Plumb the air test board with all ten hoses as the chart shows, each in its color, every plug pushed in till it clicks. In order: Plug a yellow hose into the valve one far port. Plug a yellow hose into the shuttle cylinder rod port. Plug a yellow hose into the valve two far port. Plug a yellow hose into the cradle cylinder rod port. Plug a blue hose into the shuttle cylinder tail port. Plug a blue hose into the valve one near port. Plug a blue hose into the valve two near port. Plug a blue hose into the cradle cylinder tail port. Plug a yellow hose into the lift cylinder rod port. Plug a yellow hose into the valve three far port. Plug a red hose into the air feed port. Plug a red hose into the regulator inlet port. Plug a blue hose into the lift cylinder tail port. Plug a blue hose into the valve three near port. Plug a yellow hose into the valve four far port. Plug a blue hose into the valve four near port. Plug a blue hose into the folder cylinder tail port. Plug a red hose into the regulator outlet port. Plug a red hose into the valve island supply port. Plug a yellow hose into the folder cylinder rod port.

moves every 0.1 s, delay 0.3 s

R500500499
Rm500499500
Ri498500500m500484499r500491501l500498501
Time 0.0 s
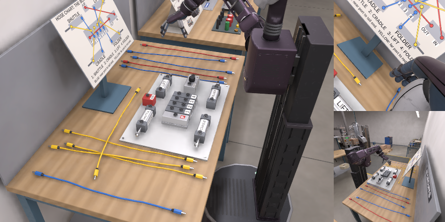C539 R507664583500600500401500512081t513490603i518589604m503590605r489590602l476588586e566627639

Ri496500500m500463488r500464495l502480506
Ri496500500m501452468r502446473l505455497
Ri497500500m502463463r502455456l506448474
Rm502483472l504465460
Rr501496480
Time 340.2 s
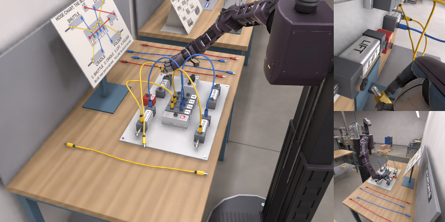C539 R495718597416550522471492405004t515527604i513547606m505538552r492537547l482535543e572645585

R500501499
hold
hold
hold
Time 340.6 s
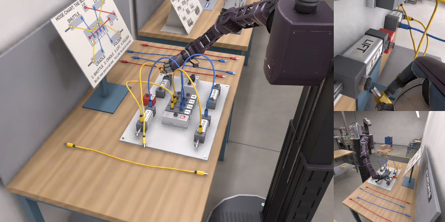C539 R494720597416550522471492405003t514526604i514547606m505538552r492537547l482535543e571647583

hold
hold
hold
hold
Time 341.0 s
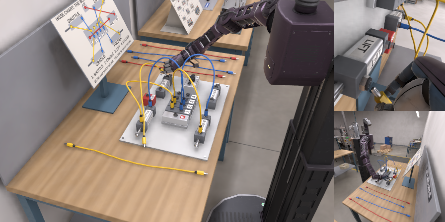C539 R495720597416550522471492405004t514526604i514547606m505538552r492537547l482535543e571647583

hold
hold
hold
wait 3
R500500497499500500500
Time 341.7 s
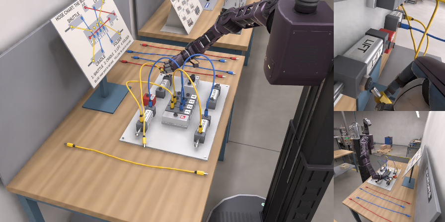C539 R495720597416550522471492405004t514526604i514547606m505538552r492537547l482535543e571647583

R499500496498500501500
R499500497
hold
hold
hold
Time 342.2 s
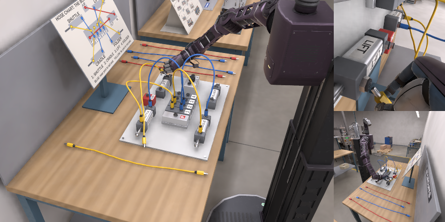C539 R494720597416549521471491405004t514526604i514547606m505538552r492537547l482535543e570648582

hold
Rt502515495
hold
hold
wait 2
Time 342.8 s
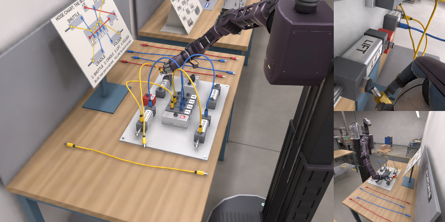C539 R494720597416549521471490405004t515526605i514547606m505538552r492537547l482535543e570648582

hold
hold
hold
hold
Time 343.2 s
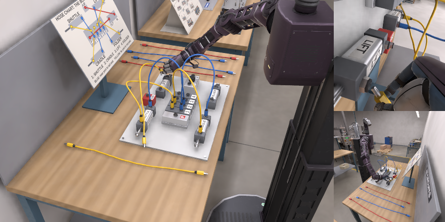C539 R494720597416549521471490405004t515526605i514547606m505538552r492537547l482535543e570648582

hold
hold
hold
hold
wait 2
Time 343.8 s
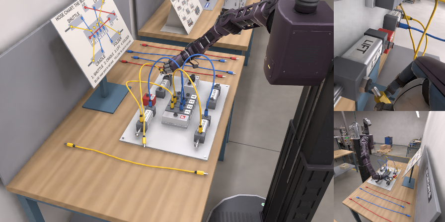C539 R494720597416549521471490405004t515526605i514547606m505538552r492537547l482535543e570648582

hold
hold
hold
hold
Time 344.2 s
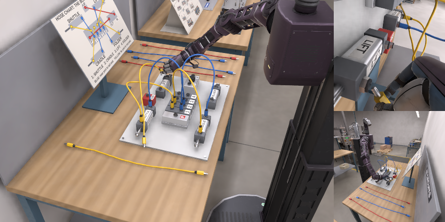C539 R494720597416549521471490405003t515526605i514547606m505538552r492537547l482535543e570648582

hold
hold
hold
hold
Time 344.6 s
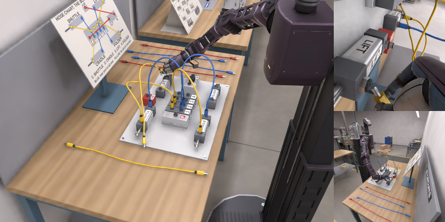C539 R494720597416549521471490405004t515526605i514547606m505538552r492537547l482535543e570648582

hold
hold
hold
hold
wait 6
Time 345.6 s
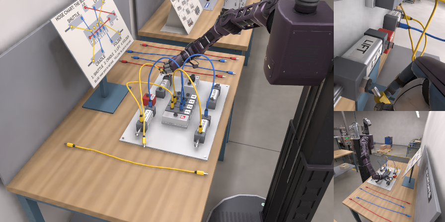C539 R494720597416549521471490405004t515526605i514547606m505538552r492537547l482535543e570648582

hold
hold
hold
hold
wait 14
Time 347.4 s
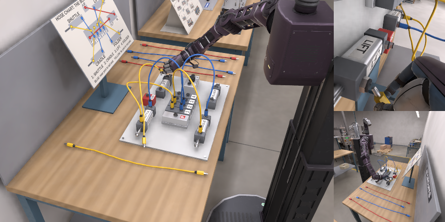C539 R494720597416549521471490405004t515526605i514546606m505538552r492537547l482535543e570648582

hold
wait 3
Rt500516495i503485493
hold
hold
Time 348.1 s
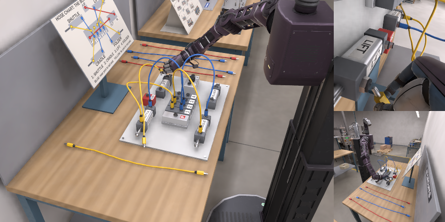C539 R494720597416549521471490405004t515526605i514546606m505538552r492537547l482535543e570648582

hold
Rt505516495i497485493
hold
Rt509516495
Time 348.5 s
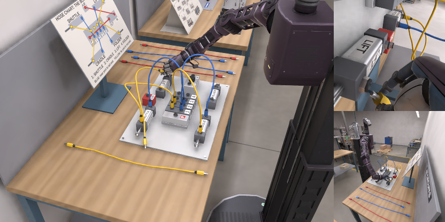C539 R494720597416549521471490405003t511526604i520545605m505538552r492537547l482535543e570648582

Ri503487495
hold
Rt502518494
Rt500516495i500484494
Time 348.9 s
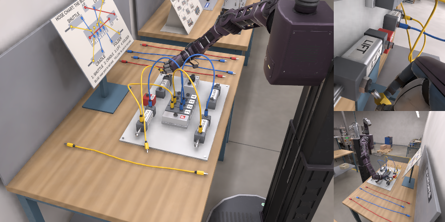C539 R494720597416549521471490405004t515525605i514546605m505538552r492537547l482535543e570648582

hold
hold
hold
Ri503485494
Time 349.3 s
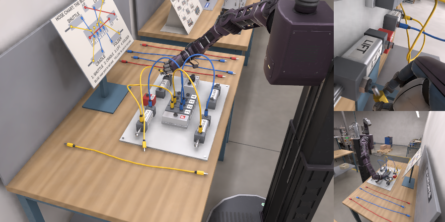C539 R494720597416549521471490405003t516526605i515547606m505538552r492537547l482535543e570648582

hold
hold
Rt502515495i500485493
hold
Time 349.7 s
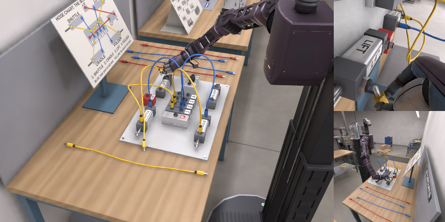C539 R494720597416549521471490405003t516526605i515546606m505538552r492537547l482535543e570648582

hold
hold
hold
hold
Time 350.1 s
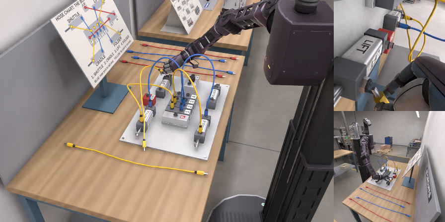C539 R494720597416549521471490405004t516526605i514547606m505538552r492537547l482535543e570648582

hold
hold
hold
hold
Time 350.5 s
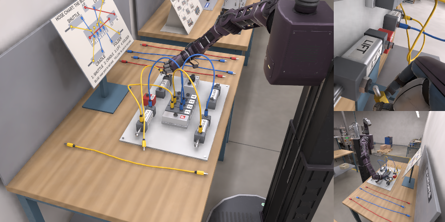C539 R494720597416549521471490405004t516526605i514547606m505538552r492537547l482535543e570648582

hold
hold
hold
hold
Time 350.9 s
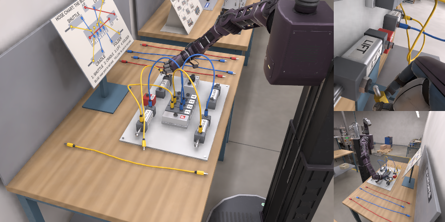C539 R494720597416549521471490405004t517526605i514547606m505538552r492537547l482535543e570648582

hold
hold
hold
hold
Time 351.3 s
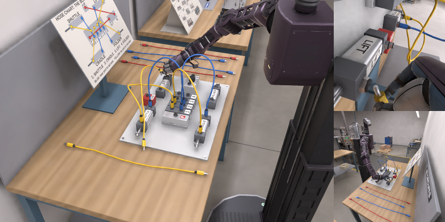C539 R494720597416549521471490405004t517526605i514547606m505538552r492537547l482535543e570648582

hold
hold
Rt500516495i503485494
hold
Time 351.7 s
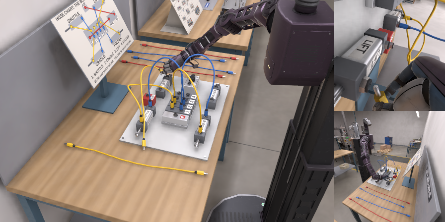C539 R494720597416549521471490405004t517526605i514546606m505538552r492537547l482535543e570648582

hold
Ri499484492
hold
Rt505516495i498483492
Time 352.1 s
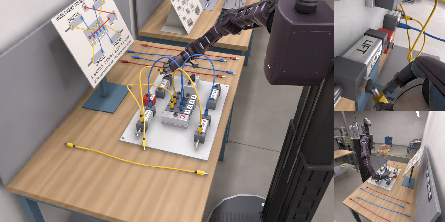C539 R494720597416549521471490405004t515526605i519547606m505538552r492537547l482535543e570648582

Ri502485494
hold
hold
Ri499484493
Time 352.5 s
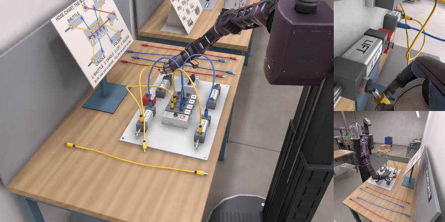C539 R494720597416549521471490405004t515525605i516546605m505538552r492537547l482535543e570648582

hold
hold
Rt505517494i496483492
hold
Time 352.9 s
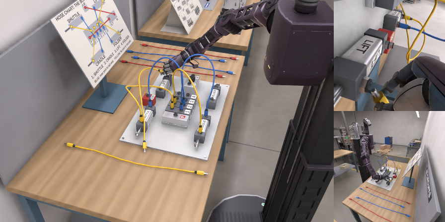C539 R494720597416549521471490405004t515526605i520546606m505538552r492537547l482535543e570648582

hold
hold
Ri499484493
hold
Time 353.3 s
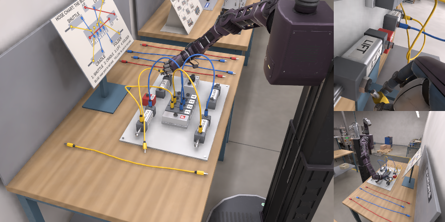C539 R494720597416549521471490405004t516526605i517547606m505538552r492537547l482535543e570648582

hold
hold
hold
hold
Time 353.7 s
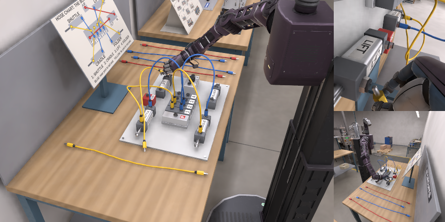C539 R494720597416549521471490405004t518526605i518547606m505538552r492537547l482535543e570648582

hold
hold
hold
hold
